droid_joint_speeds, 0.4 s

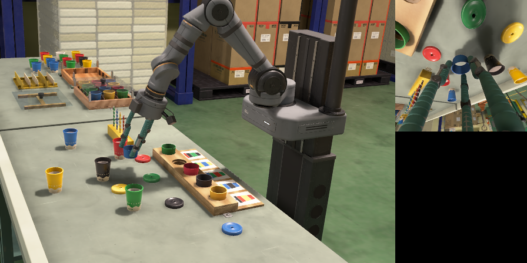R joints -42 56 33 116 -37 16 20, 587 -38 77, 28 -21 -94, 16 97 -16, 49. Torso joints 787. Base. Camera 1111 1427 706, -44 -83 -34, -89 44 6

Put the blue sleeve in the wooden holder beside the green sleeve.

[-1.06, 1.04, -0.18, 0.35, -0.64, -0.03, 0.96, 0.64, 0.000, 0.000, 0.000, 0.000]
